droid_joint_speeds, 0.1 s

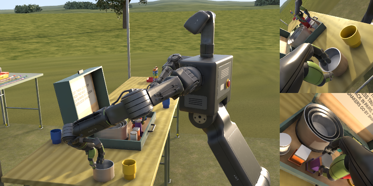R joints 90 24 -116 118 37 -64 93, 425 -12 104, 1 0 -100, 94 34 0, 32, tips 15 24 124, 23 70 125, 6 70 125, -10 43 55, -22 42 51. L joints 40 87 -67 78 140 -74 -113, 321 476 87, 1 -12 -99, -10 99 -12, 23, tips 15 -28 124, 24 -65 125, 6 -66 125, -10 -40 66, -21 -39 60. Torso joints 445. Base. Camera -430 1301 668, 52 -82 -24, -85 -53 -2

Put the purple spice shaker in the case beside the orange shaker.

[-0.14, -0.03, -0.03, -0.07, -0.14, -0.02, 0.07, 0.82, 0.000, 0.000, 0.000, 0.000, 0.000, 0.000, 0.000, 0.000, 0.000, 0.000, 0.000, 0.000, 0.000, 0.000, 0.000, -0.11, -0.12, -0.05, -0.13, 0.03, 0.09, -0.14, 0.85, -0.001, -0.026, 0.000, 0.000, 0.020, 0.000, 0.000, 0.025, 0.000, 0.000, 0.000, 0.000, 0.000, 0.000, 0.000, 0.000, 0.000, 0.000, 0.00]
